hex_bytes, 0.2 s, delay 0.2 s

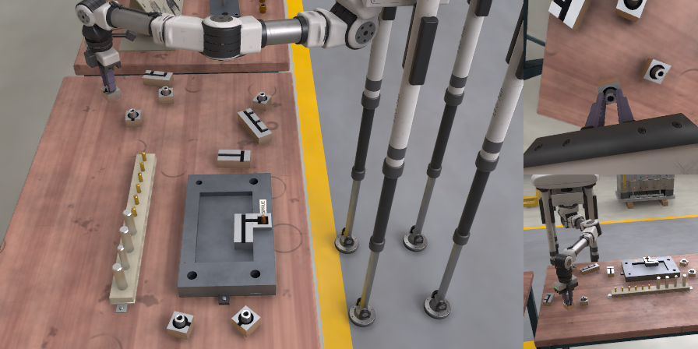R -431 964 1353, 0 100 0, 62 0 -79, 19. Base. Camera 1895, -1 70 72, 100 1 0

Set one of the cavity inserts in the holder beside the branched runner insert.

85AAC87C78067F9A4EFFF800800800
